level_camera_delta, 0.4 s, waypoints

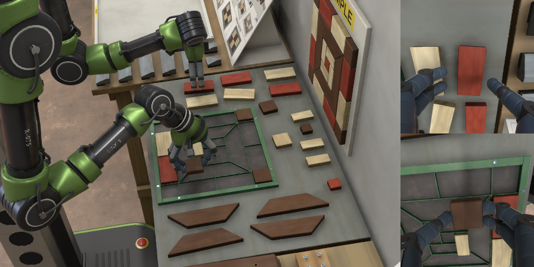R -98 1047 979, 1 100 1, -99 1 -15, 40, tips 0 -29 145, 12 28 146, -12 28 146. L -89 1058 1344, 1 100 -1, -3 1 100, 56, tips 0 37 145, 12 -36 147, -12 -36 147. Base. Camera 1107, -5 69 72, 100 8 0

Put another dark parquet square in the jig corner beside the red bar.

R436511453499501500485t500509498i500491498m500492498 L501499504501497500499t500499500i500500500m500500500 B500500500
